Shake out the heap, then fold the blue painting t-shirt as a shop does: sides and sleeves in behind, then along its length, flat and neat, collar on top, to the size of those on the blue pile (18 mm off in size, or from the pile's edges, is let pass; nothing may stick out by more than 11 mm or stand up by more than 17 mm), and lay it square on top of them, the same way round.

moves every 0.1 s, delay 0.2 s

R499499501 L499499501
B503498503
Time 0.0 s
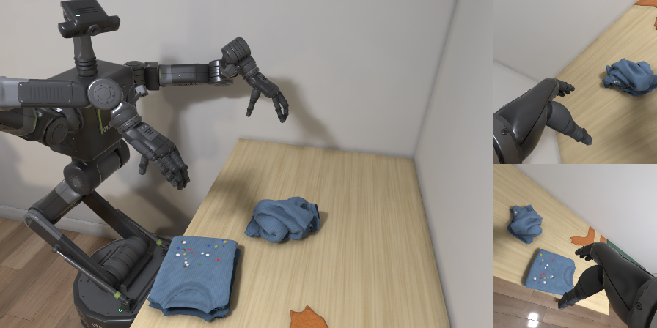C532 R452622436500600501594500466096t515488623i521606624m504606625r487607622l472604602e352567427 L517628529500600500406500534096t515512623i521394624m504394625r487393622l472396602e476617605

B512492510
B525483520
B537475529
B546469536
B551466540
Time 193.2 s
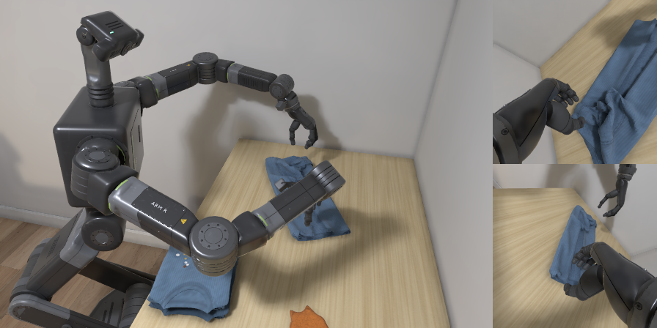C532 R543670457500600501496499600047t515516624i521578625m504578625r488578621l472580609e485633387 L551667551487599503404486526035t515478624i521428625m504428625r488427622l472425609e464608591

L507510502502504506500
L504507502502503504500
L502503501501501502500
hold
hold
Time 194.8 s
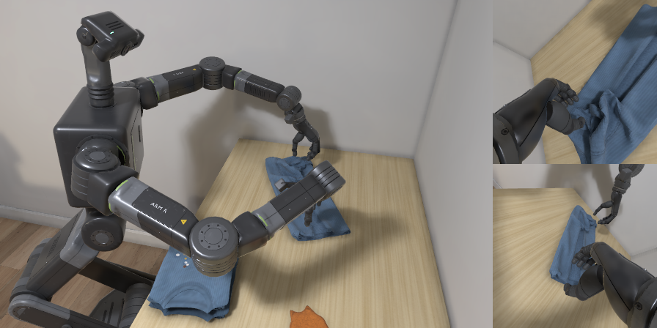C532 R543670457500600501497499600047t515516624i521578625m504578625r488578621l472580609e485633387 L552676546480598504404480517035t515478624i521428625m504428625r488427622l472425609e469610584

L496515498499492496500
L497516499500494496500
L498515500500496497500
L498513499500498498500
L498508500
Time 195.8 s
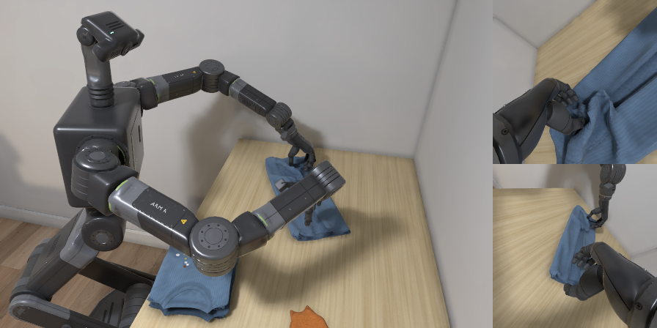C532 R543670457500600501496499600047t515516624i521578625m504578625r488578621l472580609e485633387 L550687544490599500401490501035t515478624i521428625m504428625r488427622l472425609e467614587

hold
Lt500494500m500505500r500506500l500505500
Lt500495500i500504500m500505500r500506500l500505500
Lt500496500m500505500r500506500l500505500
Lt500496500i500504500m500505500r500506500l500505500
Lt500496500i500504500m500505500r500506500l501505500
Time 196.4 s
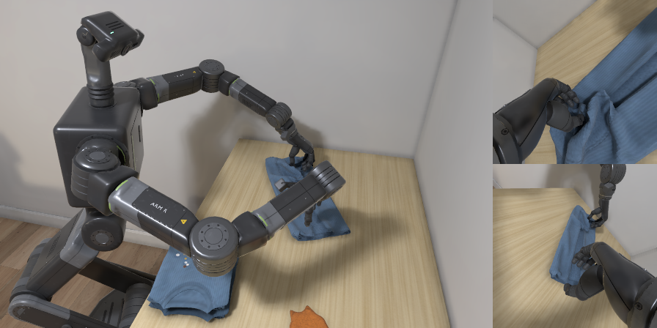C532 R543670457500600501497499600047t515516624i521578625m504578625r488578621l472580609e485633387 L550687544490599500401490501021t515471624i521434625m504435625r488436622l472433609e467614587

Lt500496500i500504500m500505500r500506500l501505500
Lt500496500i500504500m500506500r500506500l500505500
Lt500495500i500504500m500506500r500506500l500505500
Lt500495500i500504500m500506500r500506500l500505500
Lt500495500i500504500m500506500r500506499l500505500
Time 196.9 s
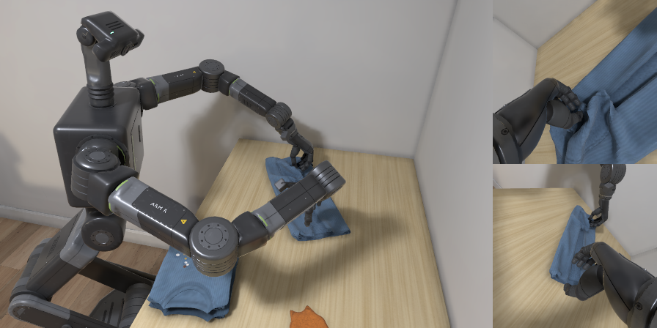C532 R543670457500600501497499600047t515516624i521578625m504578625r488578621l472580609e485633387 L550687544490599500401490501009t515465625i521439625m504442626r488445622l473440609e467614587

Lt500495500i500504500m500506500l500505500
Lt500494500i500504500m500505499l500505500
Lt500494500i500505500r500501500l500505500
Lt500494499i500506499
Li500507499
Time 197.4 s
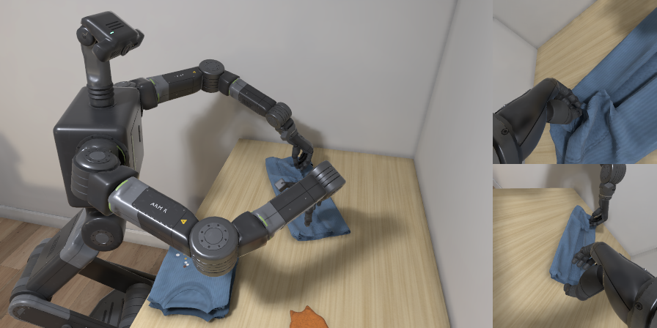C532 R543670457500600501497499600047t515516624i521578625m504578625r488578621l472580609e485633387 L550687544490599500401490501000t515459625i521445626m504451626r487452621l472448609e467614587

Lt500495499i500507499
Lt501489497i499505498m501503499
Lt502475490i498511495m501507496
Lt505462481i497518491m501511494
Lt506460478i498522489m501512493
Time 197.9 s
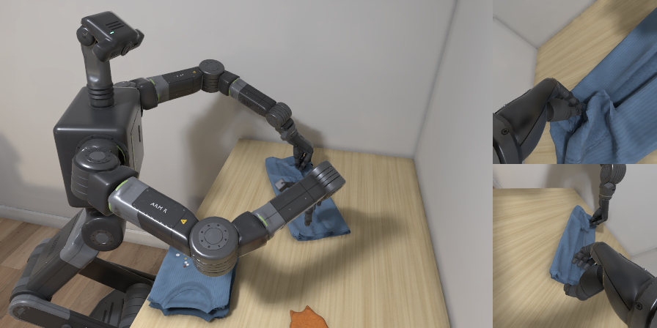C532 R543670457500600501497499600047t515516624i521578625m504578625r488578621l472580609e485633387 L550687544490599500401490501000t515457626i522449626m504451626r487453621l472451609e467614587

hold
Li496522489
hold
hold
hold
hold
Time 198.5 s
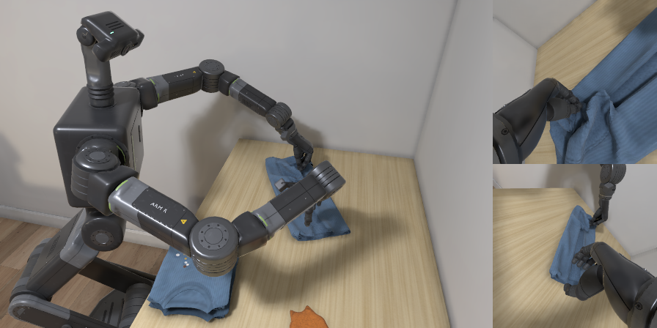C532 R543670457500600501497499600047t515516624i521578625m504578625r488578621l472580609e485633387 L550687544490599500401490501000t515451624i523447626m505451626r487453621l472451609e467614587

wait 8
L501497501500500502500
L503494502500500504500
L505492503500501506500
L506491503500502507500
L507492504501503508500
L508494504501504509500
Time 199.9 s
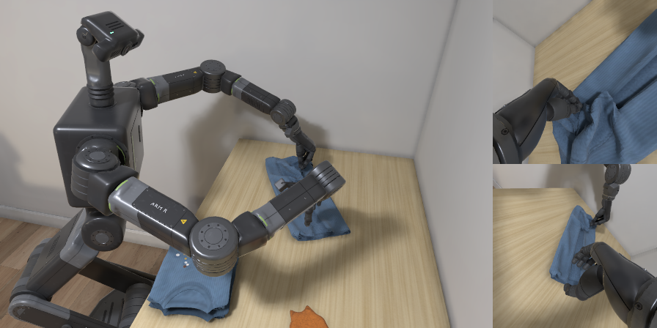C532 R543670457500600501497499600047t515516624i521578625m504578625r488578621l472580609e485633387 L551685545483599500401483501000t515451624i523447626m505451626r487453621l472451609e469613585

L508497505501505509500
L507499504500504508500
L505499504500503506500
L504498503500502504500t500505500i498502499m499498499r500496500l500496500
Lt499507500i499501500m498498500
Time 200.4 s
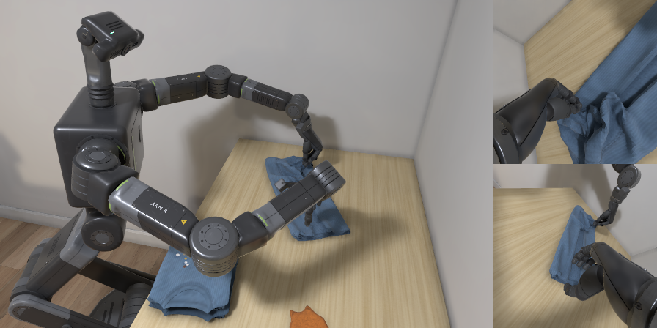C532 R543671457500600501496499600047t515516624i521578625m504578625r488578621l472580609e485633387 L555684547469595503405469508000t515451624i523447626m505451626r487453621l472451609e474615576

L500499501500501501500
L499499500t500497498i500505499m499500500
Lt500498499i500503499m499499500
hold
hold
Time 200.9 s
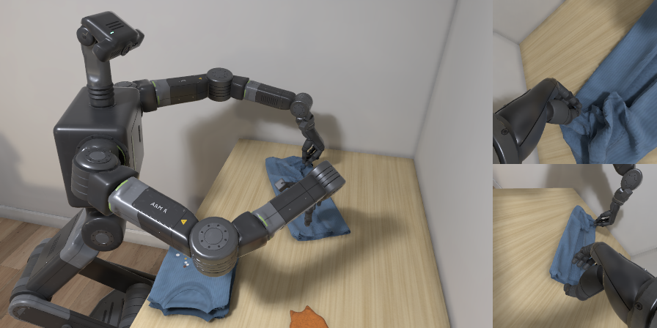C532 R543670457500600501497499600047t515516624i521578625m504578625r488578621l472580609e485633387 L556683548466594503407466510000t514456624i522447626m503450625r487449621l472448609e476617572

Lm501500500
Lm501501500
hold
hold
Lt501498499
hold
hold
Lt500496499
Lm500501500
hold
Lt501497499
Lt501498499i500499500
hold
hold
Lt500496499
hold
hold
Lt501497499
hold
hold
hold
hold
Li501498500
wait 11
L497498500500499498500t500497499i501497501e499495503
L496498498500498496500t500502500i501491503m500496500r500496501l500496500
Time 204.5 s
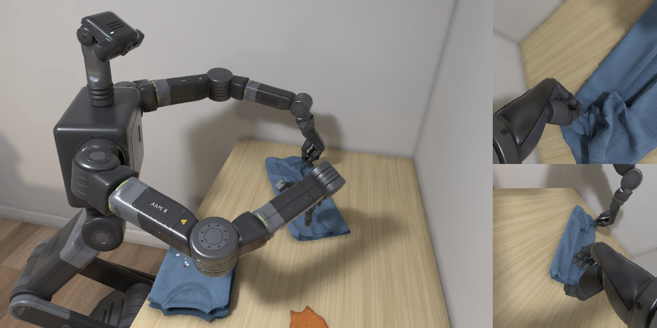C532 R543670457500600501497499600047t515516624i521578625m504578625r488578621l472580609e485633387 L556683548466594503407466510000t514459624i522451625m504450626r487449621l472448609e476617572

L494497496500496493500t500512501i502486502m499487501r500491500l499487501
L492496495500496491500t500521500i500481500m499483501r500481500l499484501
L491495495500495490500t500519500i499483500m501483500r500485500l501483500
L491495494500495489500i498489499m501489499r500490500l501490499
L491496493499495490500m501494499r500494500l501494499
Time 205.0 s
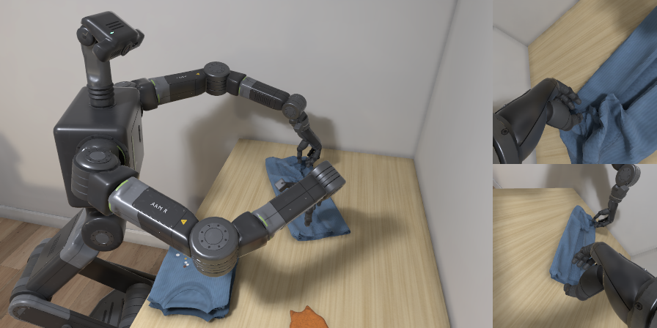C532 R543670457500600501496499600047t515516624i521578625m504578625r488578621l472580609e485633387 L554683546476597502403476505023t514473624i523433627m503436627r487435622l471433610e473613578

L492497494499495491500t501501500i499499499
L493497495499496492500
L495498496500497494500
L497498498t501499501i500501500
hold
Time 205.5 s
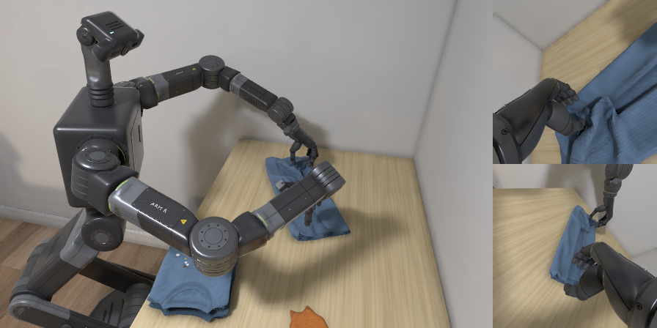C532 R543670457500600501497499600047t515516624i521578625m504578625r488578621l472580609e485633387 L551681543492600500400492497038t514480624i521426626m504427625r487426622l472425609e468609585

Li500501499
hold
hold
L499502500500501500500
L499505500500502499500
L499509500500504499500
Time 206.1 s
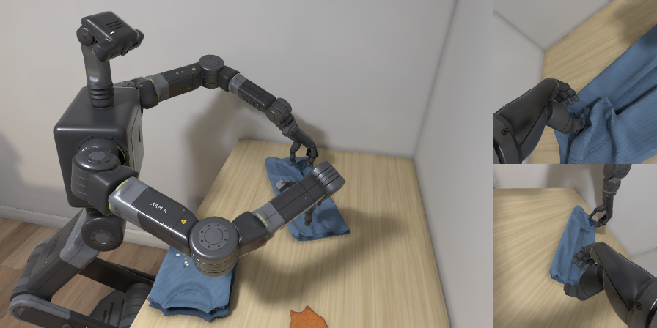C532 R543670457500600501496499600047t515516624i521578625m504578625r488578621l472580609e485633387 L551681543493600500400493496037t515479625i521427625m504427625r487426622l472425609e468609586

L499511500500505498500
L499513500499505498500
L499512500499505498500e501507500
L499510500500504499500e501504499
L499506499500503499500
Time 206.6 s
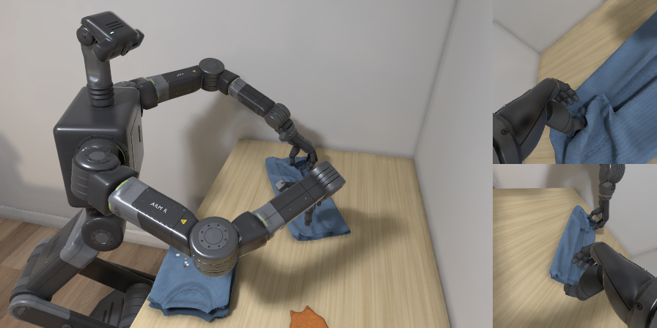C532 R543670457500600501497499600047t515516624i521578625m504578625r488578621l472580609e485633387 L551688543496600500400496504037t515479625i521427625m504427625r487426622l472425609e467613587

L499504499
hold
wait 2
Lt500493500i500504501m500505500r500506500l500505500
hold
Lt500493500i500505500m500505500r500506500l500505500
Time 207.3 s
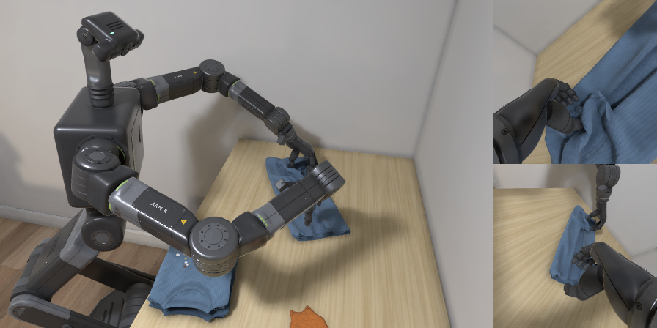C532 R543670457500600501497499600047t515516624i521578625m504578625r488578621l472580609e485633387 L551690542496600500400496507037t515479625i521427625m504427625r487426622l472425609e467614587

Lt500494500i500507500m500506500r500506500l500505500
Lt500494500i500507500r500506500l500505500
Lt500494500i500506500m500506500r500506500l500505500
Lt500494499i500507499m500506499r500506500l500505500
Lt500494499i500507499m500506499r500506500l500505500
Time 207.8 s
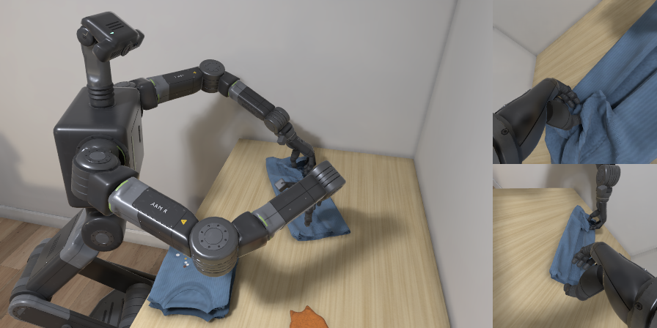C532 R543670457500600501497499600047t515516624i521578625m504578625r488578621l472580609e485633387 L552690542496600500400496507017t515469625i521437626m504437626r487437622l472434609e467614587

Lt500494500i500506500m500505500r500506500l500506500
Lt500496500i500505500m500504500r500506500l500506500
Lt500495500i500505500m500504500r500506500l500506500
Lt500493499i499507499m500505500r500506499l500506500
Lt500492499i499507499m500505500r500506499l501506500
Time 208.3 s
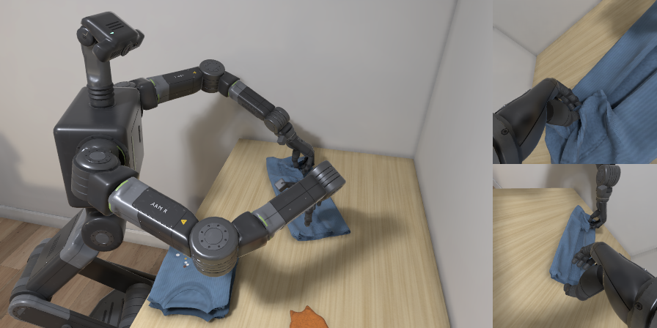C532 R543670457500600501497499600047t515516624i521578625m504578625r488578621l472580609e485633387 L552690542496600500400496507002t515462625i522445626m504445625r487447622l472443609e467614587

Lt500495499i499508498m500505500l501506500
Li500505499
Lt502481493i499512496m501505497
Lt504466485i498519492m501508495
Lt505457477i497524489m501510494
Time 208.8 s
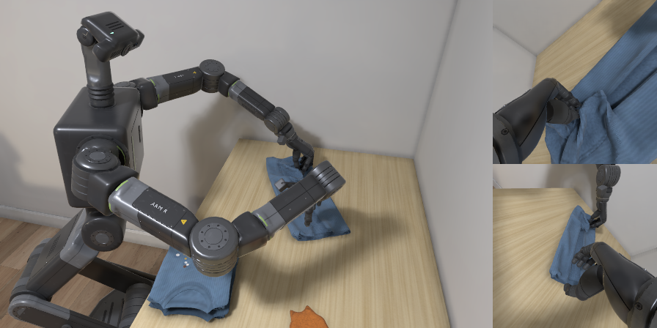C532 R543670457500600501496499600047t515516624i521578625m504578625r488578621l472580609e485633387 L552690542496600500400496507000t515463626i521447626m504449626r487453621l473451610e467614587

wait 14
L499497501500500501500
L500495501500500502500
L501493501500500504500
L502492501501501505500
L503491502501501506500
